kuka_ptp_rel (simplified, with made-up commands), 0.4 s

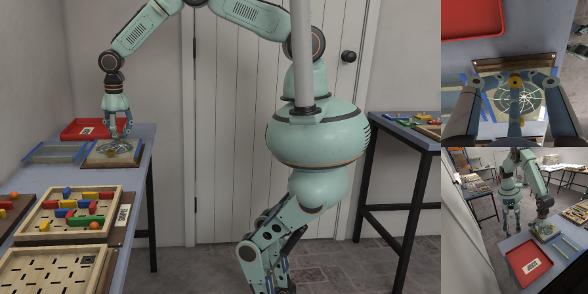R joints -26 52 75 -5 45 -146, 523 270 50, 0 0 -100, -100 7 0, 21, tips 0 -18 146, 17 9 147, -15 9 146. Torso joints 268. Base. Camera -327 1221 457, 41 -85 -34, -90 -44 2

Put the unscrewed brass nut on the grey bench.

PTP_REL {A1 -0.07, A2 -0.61, A3 0.13, A4 0.04, A5 0.53, A6 -18.34}
GRIP(6.0)
